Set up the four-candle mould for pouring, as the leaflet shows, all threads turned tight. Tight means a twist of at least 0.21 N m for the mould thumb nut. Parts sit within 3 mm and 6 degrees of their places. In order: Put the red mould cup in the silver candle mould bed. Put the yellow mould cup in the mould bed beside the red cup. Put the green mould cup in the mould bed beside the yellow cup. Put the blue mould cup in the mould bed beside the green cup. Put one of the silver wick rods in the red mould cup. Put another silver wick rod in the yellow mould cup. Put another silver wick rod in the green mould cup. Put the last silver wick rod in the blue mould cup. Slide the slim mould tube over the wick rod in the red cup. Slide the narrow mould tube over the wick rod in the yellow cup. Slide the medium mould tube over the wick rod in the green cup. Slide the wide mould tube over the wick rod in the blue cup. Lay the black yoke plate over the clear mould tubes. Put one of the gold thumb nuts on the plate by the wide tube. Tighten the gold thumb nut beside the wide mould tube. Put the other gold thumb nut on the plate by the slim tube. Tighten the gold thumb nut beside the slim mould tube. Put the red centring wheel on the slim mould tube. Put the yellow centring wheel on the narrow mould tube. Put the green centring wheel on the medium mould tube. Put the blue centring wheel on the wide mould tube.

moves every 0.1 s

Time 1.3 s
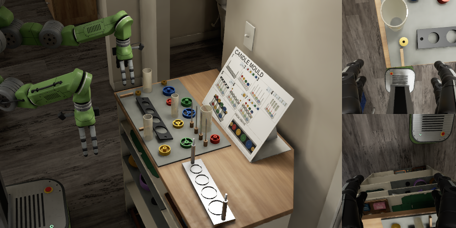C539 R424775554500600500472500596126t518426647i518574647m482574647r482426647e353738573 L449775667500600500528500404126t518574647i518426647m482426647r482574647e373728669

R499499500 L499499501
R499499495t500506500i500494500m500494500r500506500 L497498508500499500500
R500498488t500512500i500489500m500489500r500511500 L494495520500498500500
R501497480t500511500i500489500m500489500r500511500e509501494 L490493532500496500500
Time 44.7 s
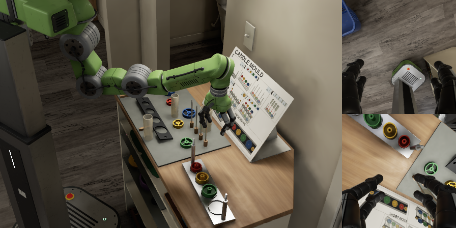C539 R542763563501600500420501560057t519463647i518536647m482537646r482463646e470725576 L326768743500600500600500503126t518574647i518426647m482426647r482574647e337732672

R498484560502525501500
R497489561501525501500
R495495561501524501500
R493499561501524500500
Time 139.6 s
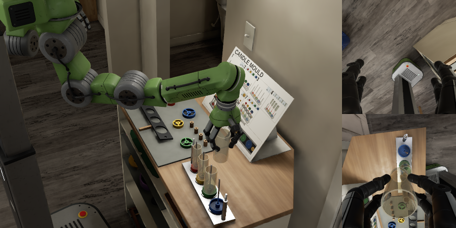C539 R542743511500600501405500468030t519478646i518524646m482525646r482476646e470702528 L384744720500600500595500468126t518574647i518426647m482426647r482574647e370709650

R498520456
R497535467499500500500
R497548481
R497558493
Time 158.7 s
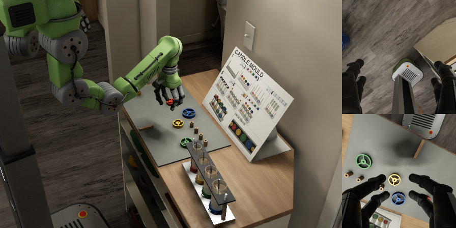C539 R497773610500600498426501568041t519468647i518525646m482525646r482474646e443735562 L384745721500600500595500468126t518574647i518426647m482426647r482574647e370710650

R472514552501520500500t500505500
R471514551501520500500t500505500
R471515552502520500500t500502499i500497499m500496499r500504499
R471515551502520500500t500501500i500501500m500501500r500499500
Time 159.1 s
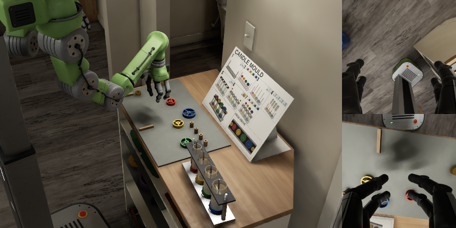C539 R485779632500600498449501586035t519473646i518525646m482525646r482475646e442738573 L384745721500600500595500468126t518574647i518426647m482426647r482574647e370710650

R471515551502519500500r500499500
R472515550501519499500
R473514548501519499500
R474513545502518500500
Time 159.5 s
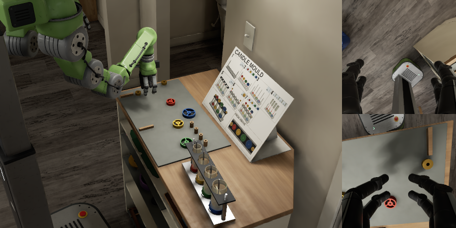C539 R473786654500600498475502597036t519474647i518526646m482526646r482474646e440734586 L384745721500600500595500468126t518574647i518426647m482426647r482574647e370710650

R477512540502515500500
R481510533502512500500
R488506519502508500500
hold
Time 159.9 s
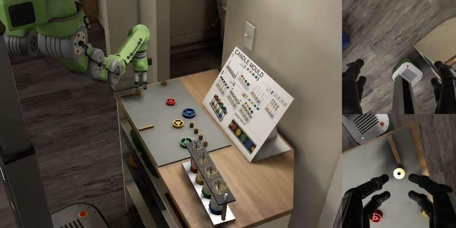C539 R465791668500600498493502600036t519474647i518526646m482526646r482474646e439727596 L384745721500600500595500468126t518574647i518426647m482426647r482574647e370710650

R500499499
hold
hold
hold
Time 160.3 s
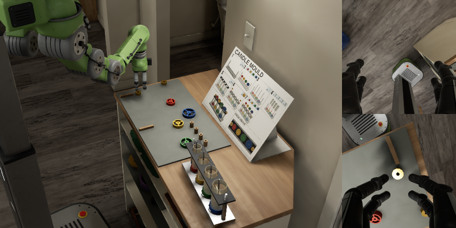C539 R465791668500600500494500600036t519474647i518526646m482526646r482474646e439728595 L384745720500600500595500468126t518574647i518426647m482426647r482574647e370710650

R501499498
hold
R501499498
hold
hold
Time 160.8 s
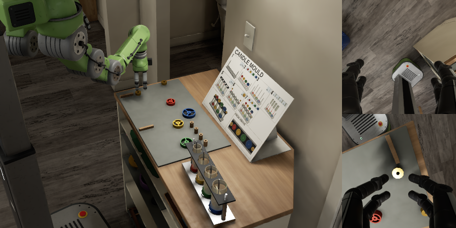C539 R466791668500600500494500600036t519474647i518526646m482526646r482474646e439728595 L384745721500600500595500468126t518574647i518426647m482426647r482574647e370710650

hold
R500511498
R501522497
R501524497501500500500
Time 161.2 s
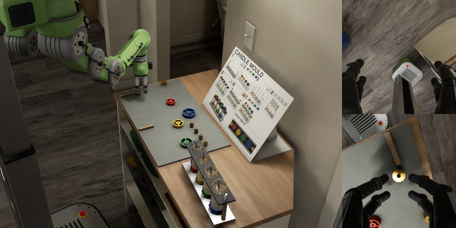C539 R466797667500600499494501600036t519474647i518526646m482526646r482474646e439728595 L384745721500600500595500468126t518574647i518426647m482426647r482574647e370710650

R501518498
R500511497
hold
hold
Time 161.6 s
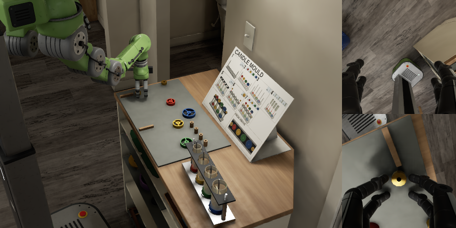C539 R466801667500600500494500600036t519474647i518526646m482526646r482474646e439728595 L384745721500600500595500468126t518574647i518426647m482426647r482574647e370710650

hold
hold
Rt500503500i500498500m500498500r500502500
Rt500508500i500492500m500493500r500507500
Rt500511500i500489500m500489500r500511500
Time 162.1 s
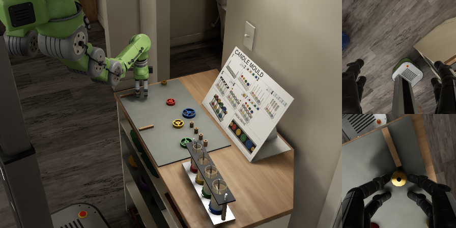C539 R466801667500600500494500600026t519479647i518521646m482522646r482478646e439728595 L384745721500600500595500468126t518574647i518426647m482426647r482574647e370710650

Rt500502500i500498500m500498500r500502500
Rt500504498i500494498m500495498r500505498
Rt500507497i500489496m500492497r500508497
R500497499m500492497
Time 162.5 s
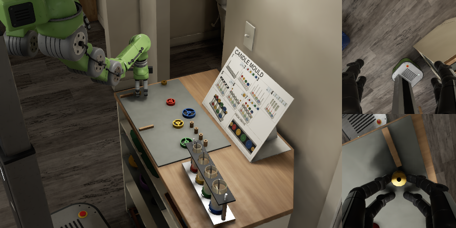C539 R466801667500600500494500600023t519481646i518520646m482514644r482487644e439728595 L384745721500600500595500468126t518574647i518426647m482426647r482574647e370710650

R500487497500501500500t500509497i500488496m500493498r500507498
R502475493500503500500
R508470478500505500500
R514469462500505500500i500488496
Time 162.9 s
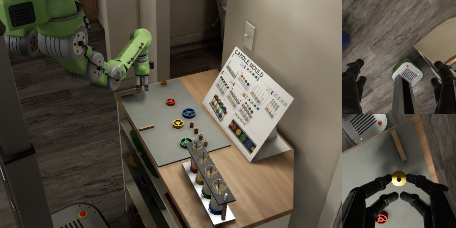C539 R469791661500600501498499600022t519481646i518520646m482509643r482491643e439731591 L384745721500600499595500468126t518574647i518426647m482426647r482574647e370710650

R520471450499505500500
R524472445499505500500
R526475442499505500500
R527477441499505500500
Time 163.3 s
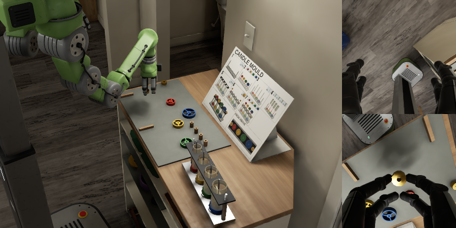C539 R479780639501600502505498600022t519481646i518520646m482509643r482491643e439738576 L384745720500600499595500468126t518574647i518426647m482426647r482574647e370710650

R527480440499505500500
R527482440498506501500
R526484440498506501500
R526485439499506500500
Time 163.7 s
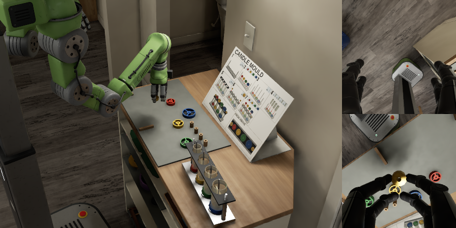C539 R490772614500600501513499599022t519481646i518520646m482509643r482491643e440739563 L384745721500600499595500468126t518574647i518426647m482426647r482574647e370710650

R526486439499506500500
R526487439498506500500
R526487440498506500500
R526487440499507500500
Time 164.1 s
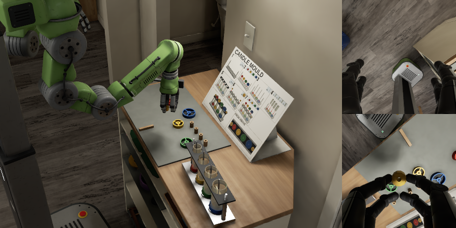C539 R501766590500600501522499598022t519481646i518520646m482509643r482491643e439733553 L384745720500600500595500468126t518574647i518426647m482426647r482574647e370710650

R526487440499507500500
R525487440499506500500
R525486440499506500500
R525486440499506500500
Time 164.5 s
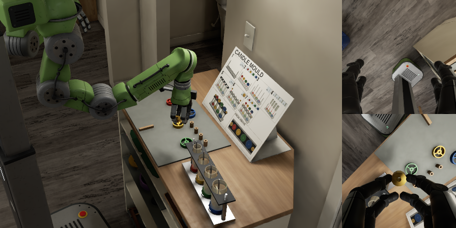C539 R511761565500600501531499595022t519481646i518520646m482509643r482491643e441727547 L384745721500600500595500468126t518574647i518426647m482426647r482574647e370710650

R525486440499506499500
R525487441499507499500
R526487440499507500500
R526487439499506500500
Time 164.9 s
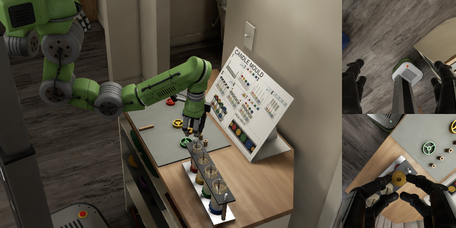C539 R522756541500600501539499592022t519481646i518520646m482509643r482491643e449722541 L384745720500600500595500468126t518574647i518426647m482426647r482574647e370710650

R526488439499506500500
R526490439499506499500
R526491439499506499500
R525494440499506499500
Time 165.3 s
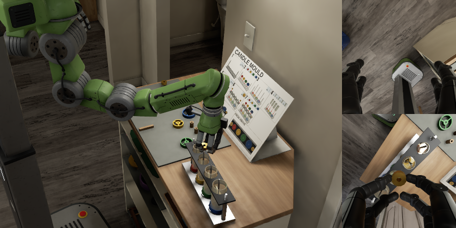C539 R533752516500600501547499588022t519481646i518520646m482509643r482491643e461717532 L384745720500600500595500468126t518574647i518426647m482426647r482574647e370710650

R524498441499506499500
R523504442499506499500
R523510445499506499500
R521516450499506499500
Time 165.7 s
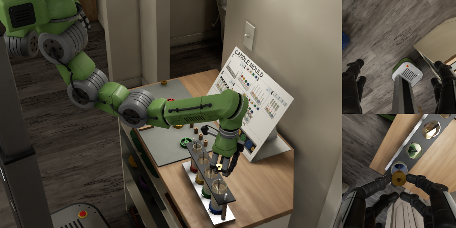C539 R544756493499600501554500584022t519481646i518520646m482509643r482491643e474714520 L384745720500600500595500468126t518574647i518426647m482426647r482574647e370710650

R517521459499505498500
R512522470499504498500
R505514483
Re499482498
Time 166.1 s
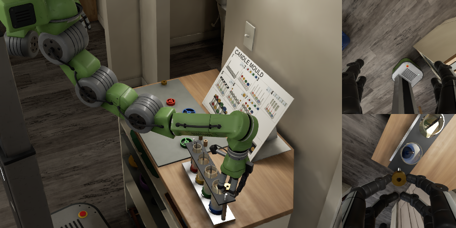C539 R548763482499600501558500581022t519481646i518520646m482509643r482491643e479713513 L384744720500600500595500468126t518574647i518426647m482426647r482574647e370710650

hold
R499498501
hold
R499500500
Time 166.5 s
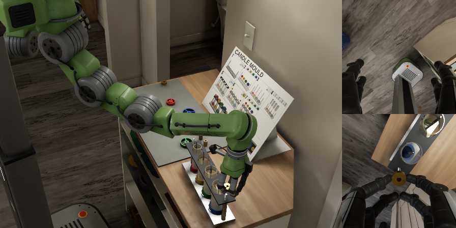C539 R548763482500600500558500581022t519481646i518520646m482509643r482491643e479713513 L384745720500600500595500468126t518574647i518426647m482426647r482574647e370710650

R499505500
R499510501500500499500
R499513502
R498513502
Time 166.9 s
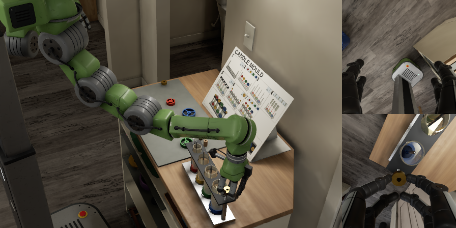C539 R548768482501600500558499581022t519481646i518520646m482509643r482491643e478715514 L384744720500600500595500468126t518574647i518426647m482426647r482574647e370710650

R498512501
R498511500500501500500
R498510499500505500500
R498509499500511499500
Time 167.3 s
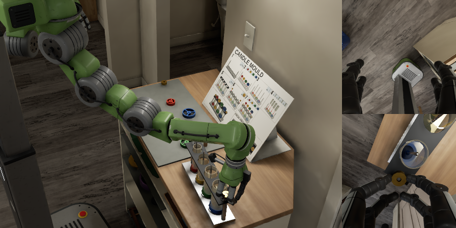C539 R548773482501600500562500578022t519481646i518520646m482509643r482491643e478717514 L384744720500600500595500468126t518574647i518426647m482426647r482574647e370710650

R497504498500518499500
R496501498500523500500
R496500498500526500500
R496500498500526500500
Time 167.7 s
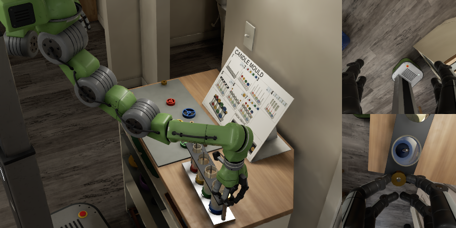C539 R547774482501600500584499554022t519481646i518519646m482509643r482491643e477718514 L384745720500600500595500468126t518574647i518426647m482426647r482574647e370710650

R496500498500523500500
R497500499500519500500
R498500499500511500500
hold
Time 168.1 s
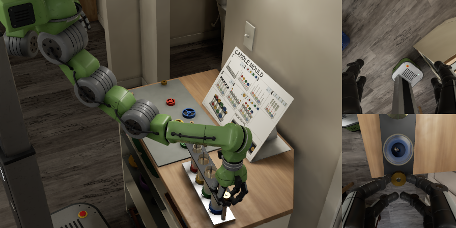C539 R546774481501600500594499533022t519481646i518519646m482509643r482491643e476719514 L384745720500600500595500468126t518574647i518426647m482426647r482574647e370710650

hold
R499500500t500507498i500491497
Rt500502499i500497499
Rt500499500i500501500m500501500r500499500
Rt500499500i500501500m500502500r500498500
Rt500498500i500502500m500503500r500497500
Rt500498500i500502500m500503500r500497500
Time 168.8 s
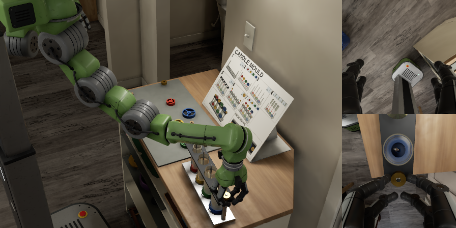C539 R546774481501600500594499534026t519478647i518521646m482510643r482490643e476719514 L384744720500600500595500468126t518574647i518426647m482426647r482574647e370710650

Rt500497500i500503500m500503500r500497500
Rt500499500i500501500m500506502r500493502
R498498500m500508503r500492503
R494498498i500500501m500508503r500492503
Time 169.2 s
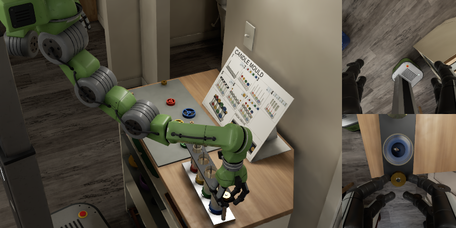C539 R546774481501600500594499534030t519476647i518523646m482516644r482483644e476719514 L384744720500600500595500468126t518574647i518426647m482426647r482574647e370710650

R490498495m500506502r500494502
R492498490501501501500m500504501
R495499485i500497499
R494500484500500500500i500493498
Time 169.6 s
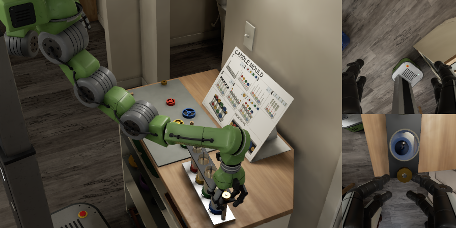C539 R544773478500600500594500533037t519477647i518529648m482522646r482478646e475719512 L384745720500600500595500468126t518574647i518426647m482426647r482574647e370710650

R493500489i500492498
R505499499i500492498
R518499507i500493498
R527498511i500498499
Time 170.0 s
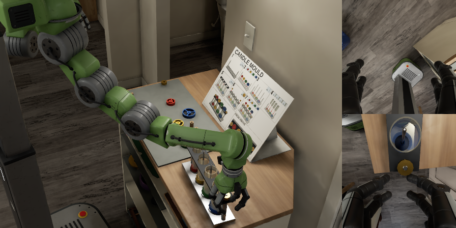C539 R546774476500600501594500533029t519477647i518521646m482523646r482478646e478716510 L384744720500600500595500468126t518574647i518426647m482426647r482574647e370710650

R526498511i500501500r500499500
R512498507i500503501
R496499504
R487499508
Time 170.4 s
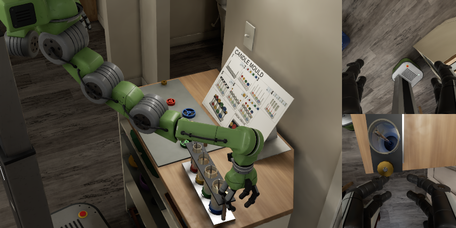C539 R552774478500600500594500533031t518476647i518523646m482523646r482477646e482712511 L385744720500600500595500468126t518574647i518426647m482426647r482574647e370710650

R486499514
R489499521
R492499523t502504499
R485499512t502508498
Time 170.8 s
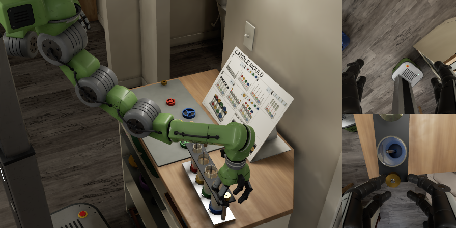C539 R548773484501600500594499534037t518471648i518523646m482523646r482477646e477719515 L384744720500600500595500468126t518574647i518426647m482426647r482574647e370710650

R476499497t501509498
R484500487t500503499m500501500
R498500483t499499500
R504499480t499498501
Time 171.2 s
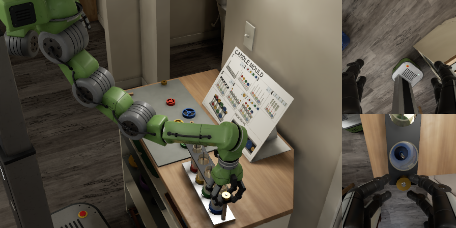C539 R543773482501600500594499533032t519478646i518527647m482523646r482477646e474721514 L384745721500600500595500468126t518574647i518426647m482426647r482574647e370710650

R500500479
R495500484i500493499
R493499490i500492499
R504498500i500492499
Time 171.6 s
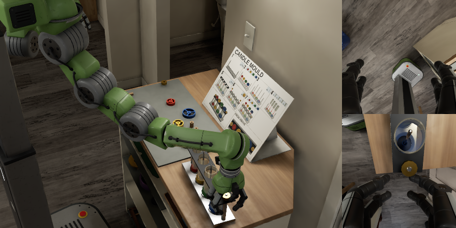C539 R543774474500600500594500533033t518477647i518525647m482524646r482477646e475719511 L384744720500600500595500468126t518574647i518426647m482426647r482574647e370710650

R518498507i500494499
R527498511i500497499
R526499510i500501500
R511499507i500503500
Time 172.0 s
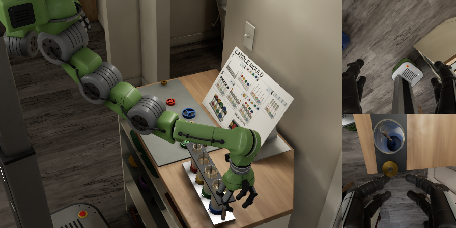C539 R552774478500600500594500533028t518476647i518520646m482524646r482477646e482711510 L384745720500600500595500468126t518574647i518426647m482426647r482574647e370710650

R496499504
R487499508
R486499514
R489499521
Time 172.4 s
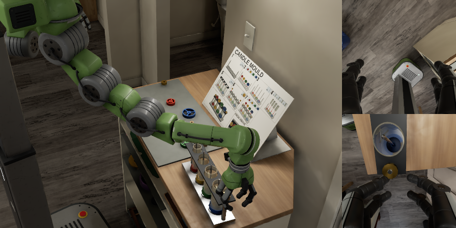C539 R550774479501600500594500533034t517473648i518523646m482524646r482477646e479716512 L384744720500600500595500468126t518574647i518426647m482426647r482574647e370710650

R491499523
R484500513t502507498
R477500497t502509497
R484500486t501503499
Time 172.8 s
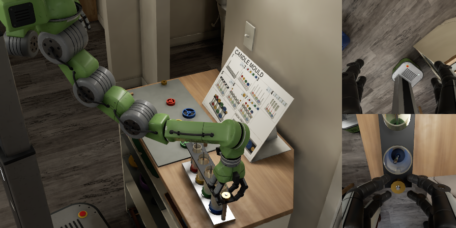C539 R544774485501600500594500533030t519477646i518523646m482524646r482477646e474722516 L384745721500600499595500468126t518574647i518426647m482426647r482574647e370710650

R498499483t500499500
R503499481t499498501
R501500479
R495500483i500493499
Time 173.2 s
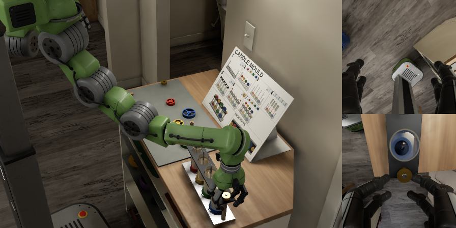C539 R544774477500600500594500533037t519477646i518529647m482524646r482477646e475719512 L384744720500600500595500468126t518574647i518426647m482426647r482574647e370710650

R493499490i500492499
R504499500i500493499
R516498507i500495499
R515498507i500498499
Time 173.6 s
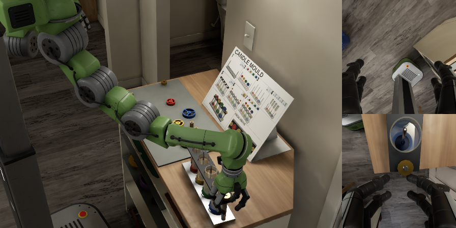C539 R546774476500600500594500533029t518476647i518521646m482524646r482477646e478717510 L384744720500600500595500468126t518574647i518426647m482426647r482574647e370710650

Ri500502500
hold
R499498499
hold
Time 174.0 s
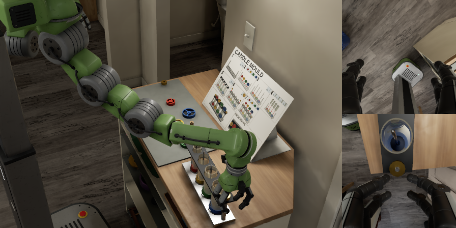C539 R548774476500600500594500533030t518476647i518523646m482524646r482477646e479716511 L384744720500600500595500468126t518574647i518426647m482426647r482574647e370710650

hold
hold
hold
R498499501
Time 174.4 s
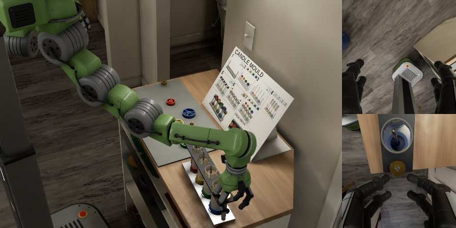C539 R548774476500600500594500533031t518476647i518523646m482524646r482477646e479715511 L384744720500600500595500468126t518574647i518426647m482426647r482574647e370710650

R497499502
hold
hold
hold
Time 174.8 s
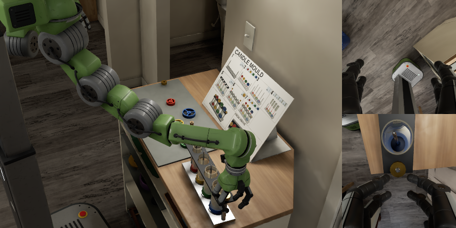C539 R548774477500600500594500533031t518476647i518523646m482524646r482477646e478716511 L384744720500600500595500468126t518574647i518426647m482426647r482574647e370710650

hold
R511499504
R519499507
R511498506
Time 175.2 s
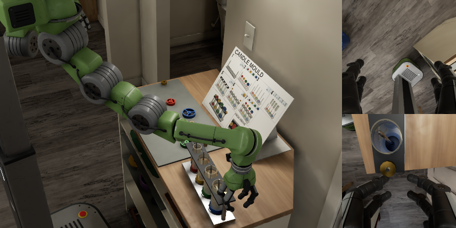C539 R553774478500600500594500533032t518475647i518523646m482524646r482477646e482712511 L384744720500600500595500468126t518574647i518426647m482426647r482574647e370710650

R496499505
R488499509
R486499515t501502499
R489499521
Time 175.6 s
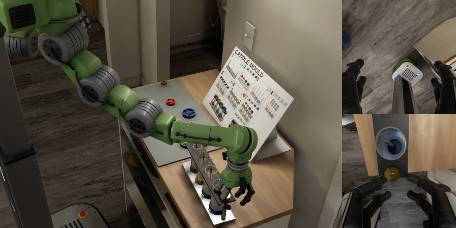C539 R549774481500600500594500533036t518471647i518523646m482524646r482477646e479716513 L384744720500600500595500468126t518574647i518426647m482426647r482574647e370710650

R492499522t502506499
R485499511t501508498
R476500496t500508498
R484500486t500501500
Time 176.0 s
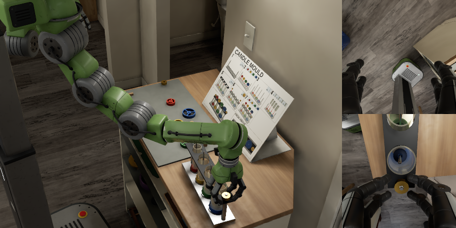C539 R542774484501600500594499533028t519479645i518523646m482524646r482477646e473722516 L384745721500600499595500468126t518574647i518426647m482426647r482574647e370710650

R498499483t500498501
R503499481
R501500480
R495500483i500492499
